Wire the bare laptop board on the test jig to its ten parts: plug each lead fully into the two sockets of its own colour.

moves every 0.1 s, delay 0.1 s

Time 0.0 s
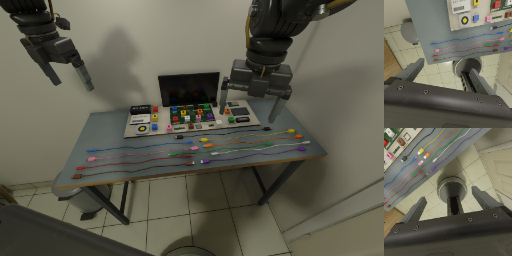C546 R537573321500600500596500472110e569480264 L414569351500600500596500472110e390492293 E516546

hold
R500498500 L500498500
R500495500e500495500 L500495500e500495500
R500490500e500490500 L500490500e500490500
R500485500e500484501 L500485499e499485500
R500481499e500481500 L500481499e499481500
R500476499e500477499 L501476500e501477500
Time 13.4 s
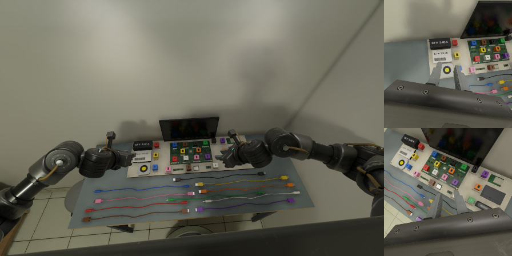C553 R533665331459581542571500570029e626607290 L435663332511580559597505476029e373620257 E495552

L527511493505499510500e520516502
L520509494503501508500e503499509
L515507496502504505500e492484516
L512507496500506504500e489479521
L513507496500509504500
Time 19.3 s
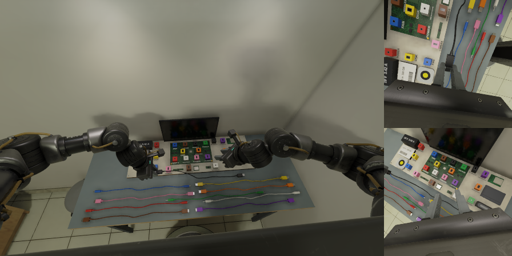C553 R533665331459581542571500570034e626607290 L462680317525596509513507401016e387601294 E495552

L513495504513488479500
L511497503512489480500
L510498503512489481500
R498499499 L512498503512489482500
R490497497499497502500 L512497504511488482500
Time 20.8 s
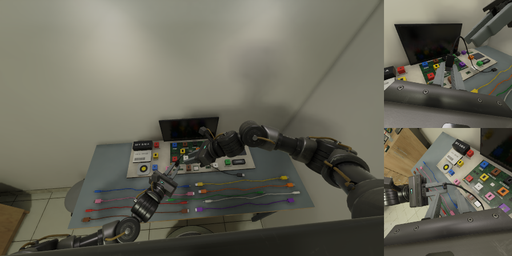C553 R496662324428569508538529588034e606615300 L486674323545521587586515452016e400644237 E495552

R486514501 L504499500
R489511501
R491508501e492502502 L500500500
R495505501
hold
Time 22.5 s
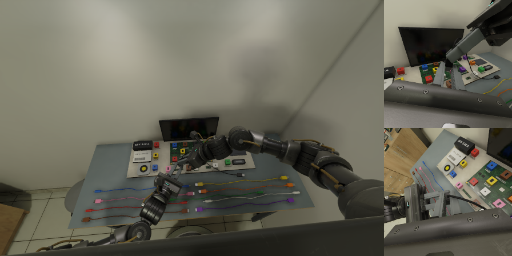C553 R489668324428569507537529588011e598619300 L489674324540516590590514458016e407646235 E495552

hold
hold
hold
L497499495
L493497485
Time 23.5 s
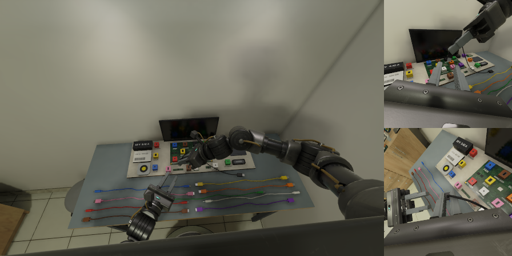C553 R490669326429570510540529587011e599618301 L481670308540516590589514458029e399644225 E495552

R531507533501517494500 L482486481500500500500
R536509538501521492500 L488489489
R538510540502523491500
R539510542502523491500 L499499499
R539513542502521491500
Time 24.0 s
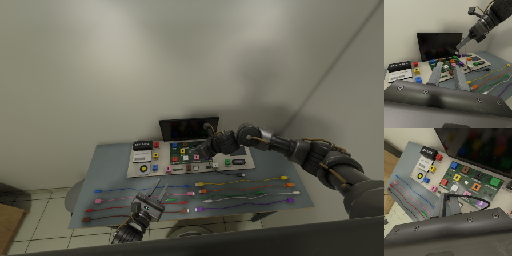C553 R507672343445577532569520570011e604617299 L474665301540516590589514458029e389639219 E495552

R539514542502520491500e502496503
R538516543503522492500e499499502
R537518542504524493500e495503500
R535522540504527493500e488508500
R531525537503527494500e482509501
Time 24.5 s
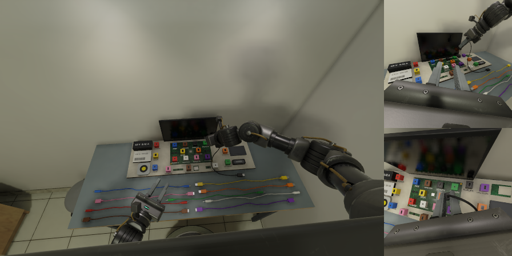C553 R527681365473581551592507538011e604616299 L474665301540516590589514458029e389639219 E495552

R524528532502524495500
R517527525502518496500
R509523516502510498500
R503515509501504499500
R500508503
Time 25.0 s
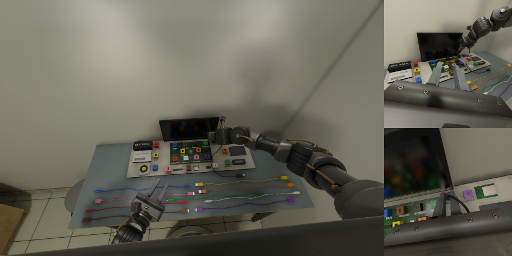C553 R537693377496581559600500507011e595620300 L474665301540516590589514458029e390639219 E495552

R499503500500500500500
R500501500
hold
hold
R500502500
R501505500
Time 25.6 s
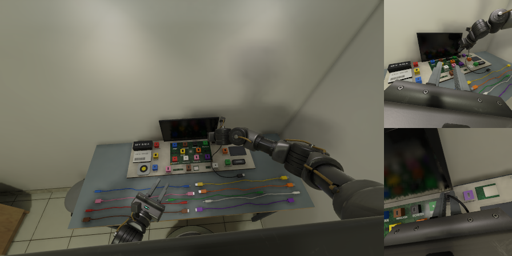C553 R536695378496581559600500507011e593621301 L474665301540516590589514458029e389639219 E495552

R501506499
R500506499
R499506500
R500506500
R500505499499500500500
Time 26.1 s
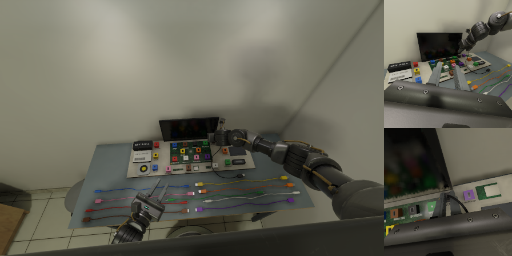C553 R537697378496581559600500507011e592621300 L474665301540516590589514458029e389639219 E495552

hold
hold
R500506499
R500508499
R500509499
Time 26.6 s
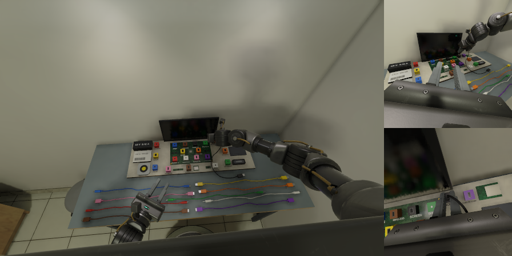C553 R537698379496580559600500506011e592622301 L474665301540516590589514458029e389639219 E495552

R500509500
R500512500498500500500 L500500501
R500515500497500500500
R500515499
R500515499
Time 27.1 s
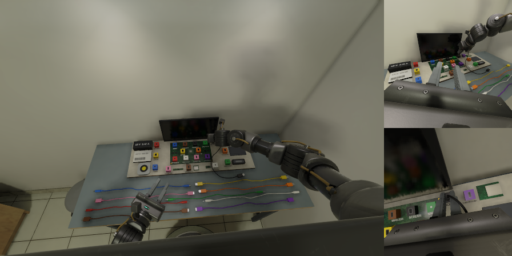C552 R537699380496581559600500506011e591622302 L474665302540515590589514458029e389639220 E495552

hold
hold
R500505500499499500500
R500500500500499500500
R500499500
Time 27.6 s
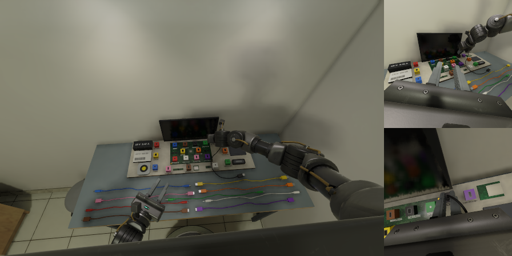C553 R537700379496581559600500507011e590622301 L474665301540516590589514458029e389639219 E495552

R500498500
Re501497503
hold
hold
hold
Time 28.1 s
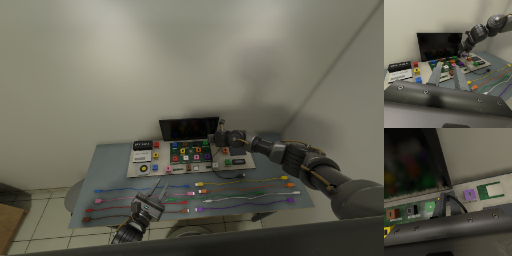C553 R537700378496581559600500507011e591622301 L474665301540516590589514458029e389639219 E495552

hold
R500498500501500500518
hold
hold
hold
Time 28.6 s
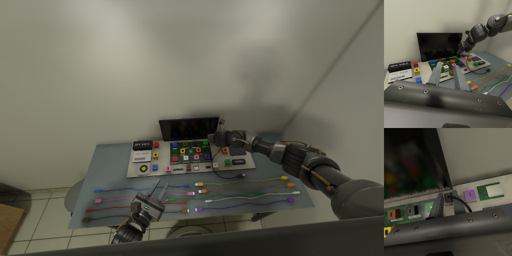C553 R536699379496580559600500507028e591621301 L474665301540516590589514458029e389639219 E495552

R500501499
hold
R500496496 L499499503497502500500
R501487491 L497498510492505499500
R502476486500499500500 L495497516486508499500
R504466481500498500500 L494495520480511500500
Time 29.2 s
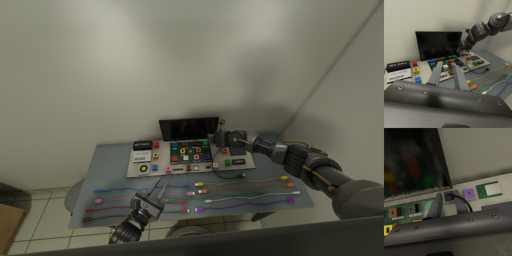C553 R536698377496580559600500507029e593621300 L474665302542518589589513456029e386637221 E495552

R508460476500490497500e533488494 L494495520478511503500
R514458471500476493500e543478496 L494495519478510506500
R520464468500465489500e548470496 L495496516481507508500
R526476465499460487500e548468494 L495496515484505510500
R529487463497458486500e543467493 L496497513486504510500
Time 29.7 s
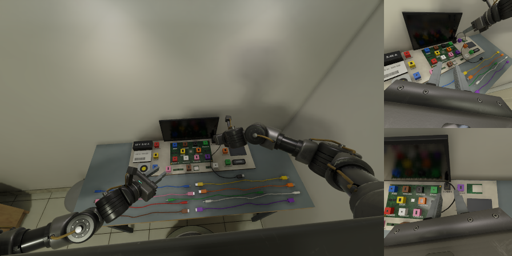C553 R542678364486581557593491535029e612614297 L471663312553550568579498439029e372623245 E495552

R531497461493458486500e536468494 L496498512488503509500
R532504460490460486500 L496498511490502508500
R534510459487461486500 L496497512491502508500
R535516458486462487500 L496497512492502508500
R536522457485462487500 L496498513492502508500
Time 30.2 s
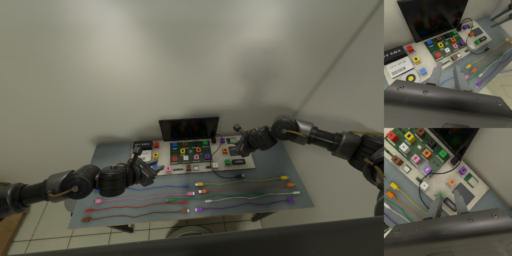C553 R557676345474591532544482588029e629599294 L469661318546570554577498436029e370610268 E495552

R534528460487465488500 L497499512492502507500
R529534466490468489500 L497498511493502506500
R521536474493476492500 L497498508495501505500
R511531485496485495500
R505523492498493497500 L499500501
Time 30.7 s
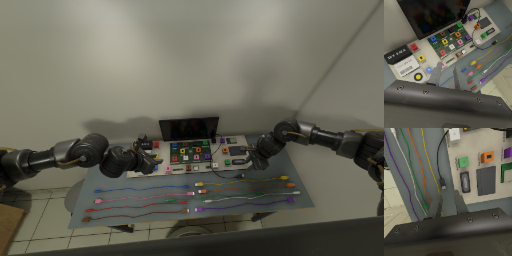C553 R572691326484599500487497599029e629598294 L466660324539580545575500434029e375599285 E495552

R501511497
R500504499
R500500500500500500500
hold
hold
R497510500500501500494
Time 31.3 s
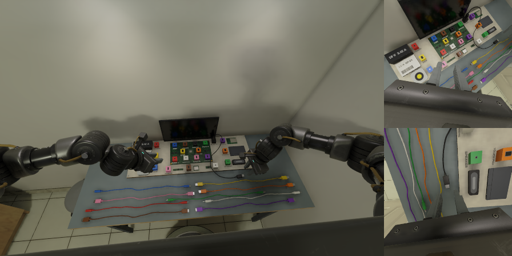C553 R573697324486599497481500598029e627601294 L466660325538581544575500434029e376598286 E495552

R495521499500502500500
R493527498500503500500
R494526499
R495521499e490510501
R497517499500501500500e492507502
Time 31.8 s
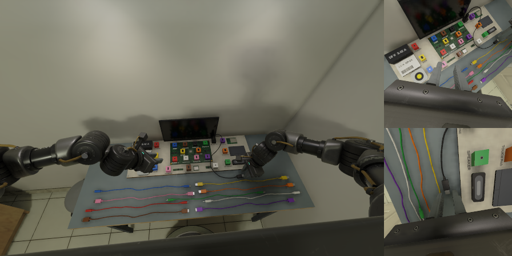C553 R571706324486599498484500599023e623606294 L466660325538581544575500434029e376598286 E495552

R498511500
R499507500
hold
hold
R500500499
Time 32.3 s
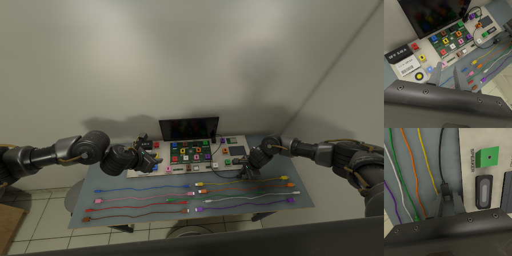C553 R570712324486599498485500599023e620608294 L466660325538581544575500434029e376598286 E495552

hold
hold
R500500500500500500477
hold
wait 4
R500497500
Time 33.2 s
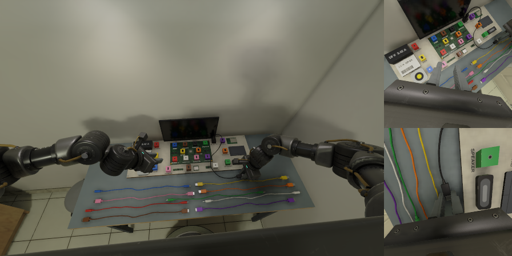C553 R570712324486599498485500599016e620609294 L466660325538581544575500434029e376598286 E495552

R500491500
R500483500
R500477500
R500479500
hold
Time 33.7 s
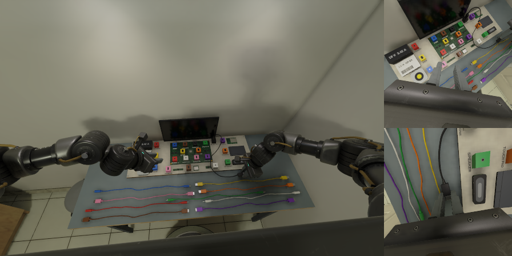C553 R570705324486599498485500599016e623606294 L466660325538581544575500434029e376598286 E495552

R500497500
hold
hold
R493488500501501501500 L500500499500500500505
R485476500501503503500
R472468500503508510500
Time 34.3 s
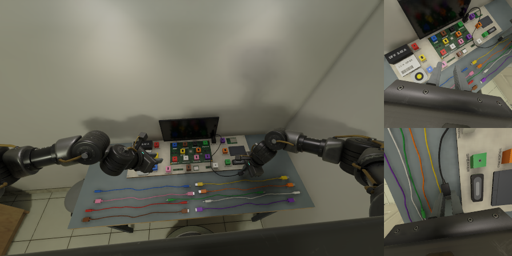C553 R569702324485599498485500599016e624604294 L466660325538581544575500434029e376598286 E495552

R462469500505514518500
R455473499507519524500 L500499500
R454476500507521526500 L503499500
R455479500508521527500 L512498500498501497500
R459481501508520526500e510516468 L522498500494501493500
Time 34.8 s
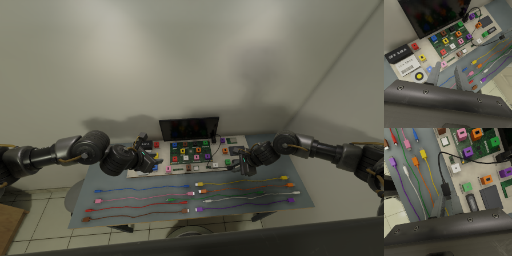C553 R550687324459590514512490599016e631604286 L467660325539581544575500434034e376598286 E495552

R461484500508519525500 L534497500490502488500e515500513
R461485501507519523500 L542497500486502485500
R461486501507518523500 L547497500484502483500
R461486501507518522500 L549498500483502482500
R460487500507517521500 L549502501486502484500
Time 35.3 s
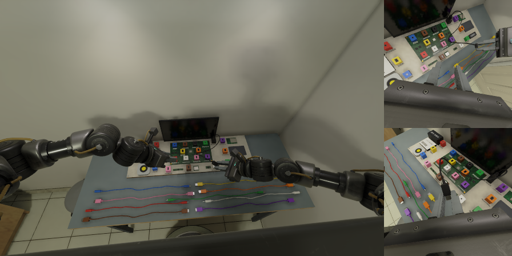C553 R530679324435564542547491588016e631616271 L484658324556578528571472435034e384600292 E495552

R460487499506516519500 L547506502489502487500
R465489500505514515500 L537512502
R472492500504510511500 L525515503498500497500
R483495500503506506500 L517516503
L513514503
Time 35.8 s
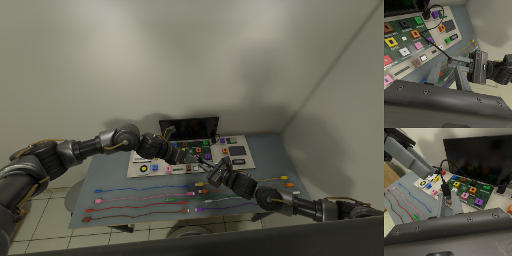C553 R512673325433539563569501573016e617634258 L505663325570570514562450440034e397609295 E495552

L511511502
L508508501
L505504501
hold
L500500500
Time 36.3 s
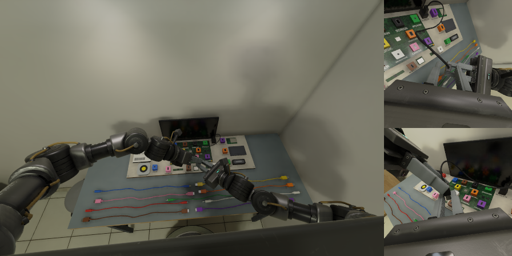C553 R510672325434537565570501571016e615635257 L510668326570570514562450440034e402612295 E495552

L499500500
Le499496502
hold
hold
hold
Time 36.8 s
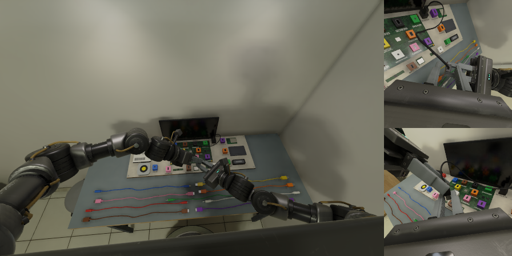C553 R510672325434537565570501571016e615635257 L510668326570570514562450440034e402611296 E495552

R500500500 L500500500500501500466
hold
L500500500500500500500
hold
hold
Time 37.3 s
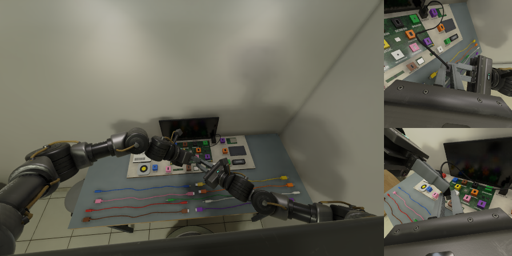C553 R510672325434537565570501571016e615635257 L510668326570570514562450439011e403611296 E495552

hold
hold
hold
R500500500500500500513
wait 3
R504497496
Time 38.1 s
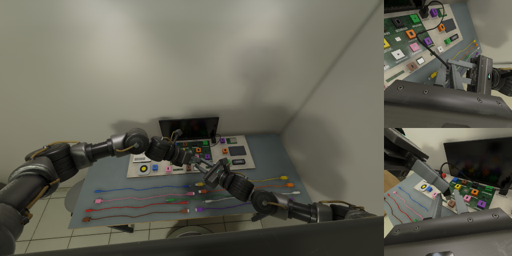C553 R510672325434537565570501571029e615635257 L510668326570570514562450440011e402611296 E495552

R512493488
R522488480
R529483474e532481485
R533479474500500501500 L500501506502498500500
R533479476 L499505519504494501500
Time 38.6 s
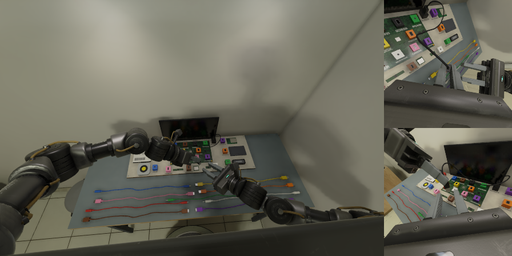C553 R520667316434537565570501571029e624630252 L510668326570570514562450440011e402611296 E495552

R529480482 L499509533507489502500
R523482488 L498513544511482503500
R515487494 L498515548514477505500
R507494498 L497517546514473508500e524519494
L498518543511472511500e535515500
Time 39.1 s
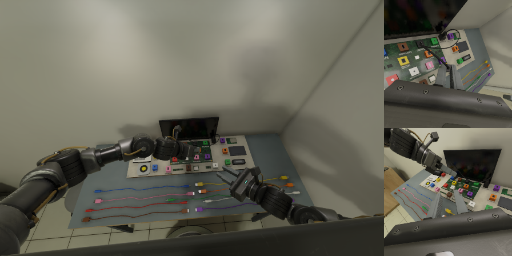C553 R532658309433537565570501571029e637619247 L509674345558569543579463452011e407616294 E495552

L498520541506472513500e546511504
L498521538501473514500e554507506
L498521532497477515500
L499520526495481514500
R500500499 L499519520493485512500
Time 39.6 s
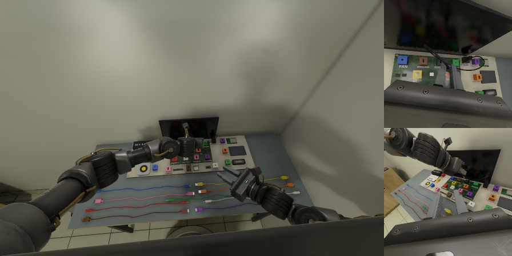C553 R532658309433537565570502571029e637618247 L508683363521574564598484486011e430621295 E495552

L499518515494489509500
L499516511495492507500
L499515509497495505500
L499513507498497503500
L499510504
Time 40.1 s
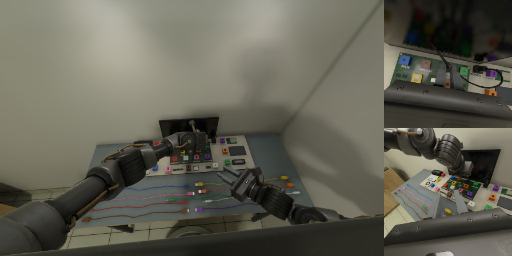C553 R532658309433537565570502571029e637618246 L508693371497581558600499506011e452619296 E495552

hold
L500502500
hold
hold
hold
L499502500
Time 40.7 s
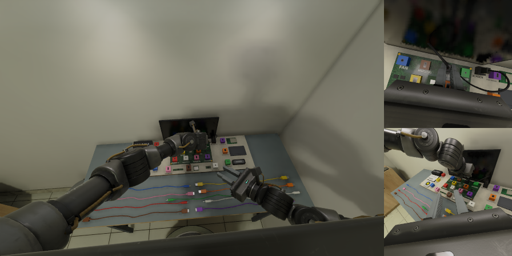C553 R532658309433537565570502571029e637618247 L508695372496581558600500506011e455618296 E495552

L498505500500501501500
L498506500
L500506500
L500506500
L500506500
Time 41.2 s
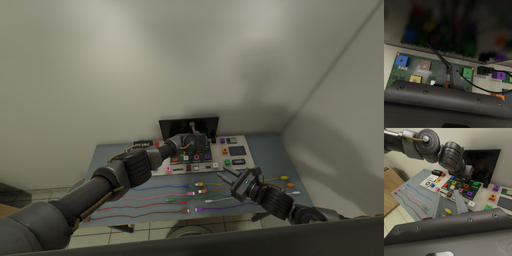C553 R532658309433537565570501571029e637618247 L508698372496581558600501505011e457618296 E495552

L499504500499500500500
L499504500
hold
hold
hold
L499505500
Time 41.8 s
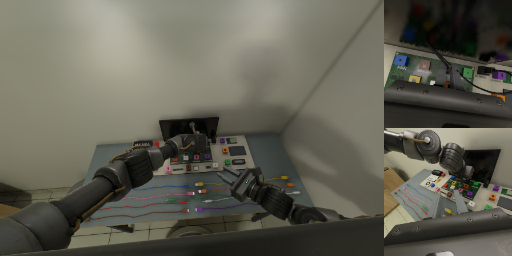C553 R532658309433537565570501571029e637618247 L508698372496582558600501506011e458618296 E495552

L500507500
L500509500
L500509500
L500511500498500499500
L499514500
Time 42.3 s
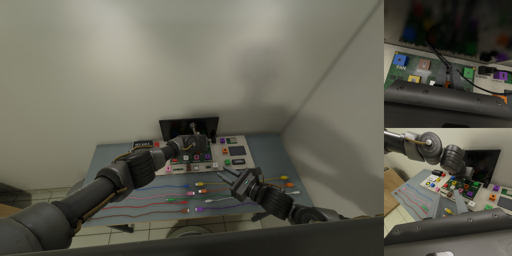C553 R532658310433537565570501571029e638619247 L508699373495581558600501506011e460618296 E495552

L499514500
L499514500
hold
hold
L500505500499501500500
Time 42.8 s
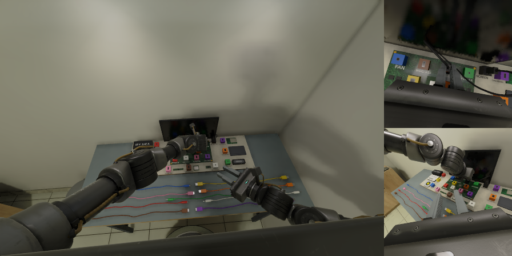C552 R532658310433537565570501571029e638619248 L508701373496582558600501506011e462618296 E495552

L500501500500501500500
L500499500
L500499500501500500500
hold
hold
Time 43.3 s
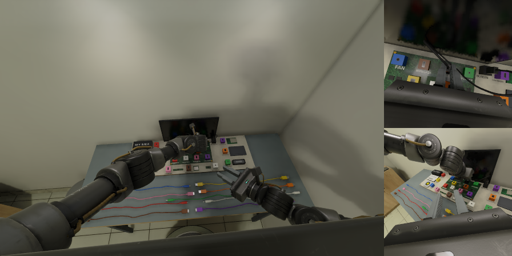C553 R532658309433537565570501571029e638618247 L508700372496582558600501506011e460618295 E495552

hold
hold
hold
L500499500500500500518
hold
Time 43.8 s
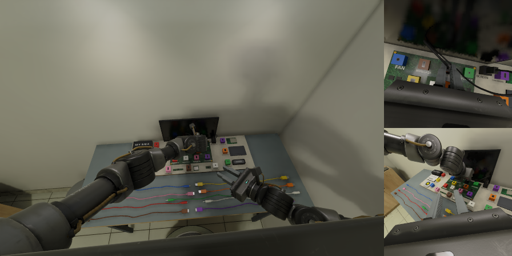C553 R532658309433537565570501571029e637618247 L508700372496581558600501506011e460618294 E495552

hold
hold
hold
hold
R499503501503497496500 L500498498
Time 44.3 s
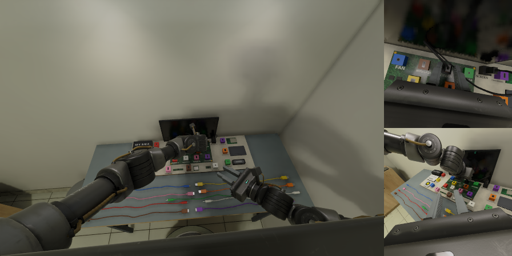C553 R532658309433537565570501571029e637618247 L508700372496582558600501506029e460618295 E495552

R499508501508492490500 L500494496
R498513502514487484500 L500488493e482502504
R497516502518482479500 L500481490e477502504
R496517502522478476500 L498473488e473503503
R496517503524475475500 L496466487e472504501
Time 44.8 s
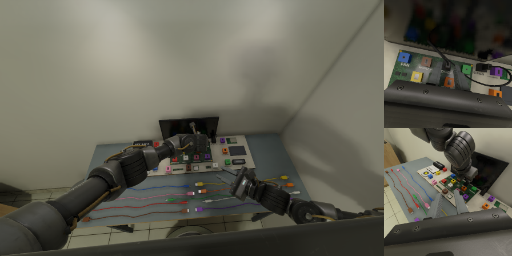C553 R531663310430541559551470581029e637618250 L508694369496581558600501506029e453619296 E495552

R497517502526473475500 L492459486
R497516502527473476500 L487455487
R498515501527473478500 L480454488
R497515502528472479500 L472454489500500500500
R497515502528471480500 L466457490
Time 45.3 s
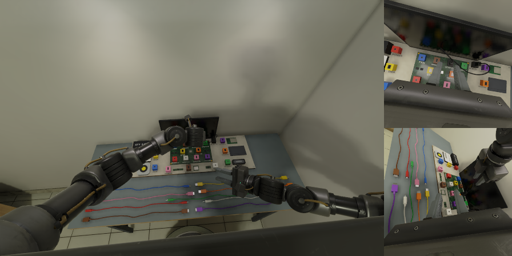C553 R529672311424548545491425565029e637615259 L502672362496581558600501505029e439623294 E495552

R497514502528470481500 L461464492
R497514502529470482500e495494522 L460471493
R497514502529469483500 L461477494
R497514501529469485500 L466484495
R498514501530468487500 L472489496
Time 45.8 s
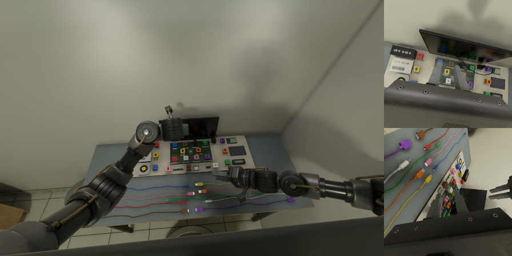C553 R528679312421554529445417505029e635613269 L483656359497581558600500505029e434634281 E495552

R497515500529469488500 L482494498
R497515501529468489500 L491497499
R497515502529468491500
R497516502530466493500
R496516501530467494500
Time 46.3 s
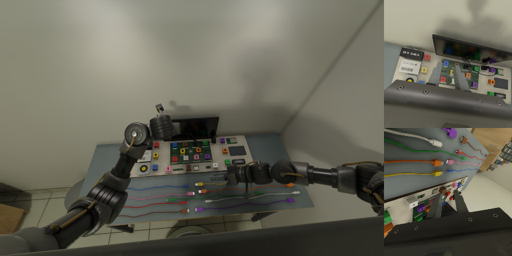C553 R526687313420558514448444435029e630612279 L476654358496581558600501505029e435638276 E495552

R496517501530466495500
R496517501529467496500
R496517501526470498500
R495518500521476499500
R495519500515483500500
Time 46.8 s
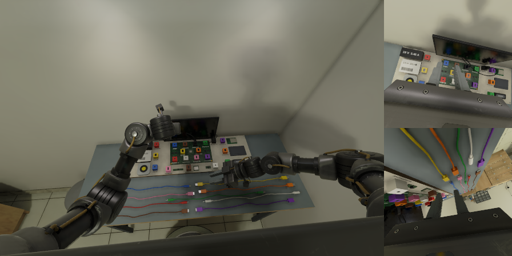C553 R524696313421561498494489401029e622612289 L476654358496582558600501505029e435638276 E495552

R495516500509490500500
R497509500504495500500
R499503500
hold
hold
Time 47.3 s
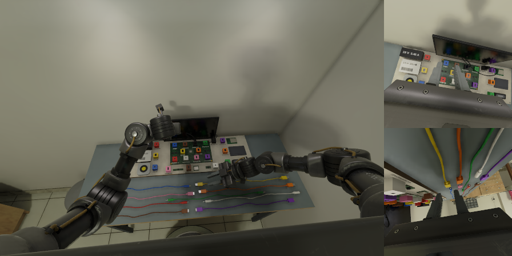C553 R523701313421561494507500400029e616614292 L476654358496581558600501505029e435638276 E495552

hold
R493507499500500500497
R486514499
R481517498
R482517499500501499500
R485514498
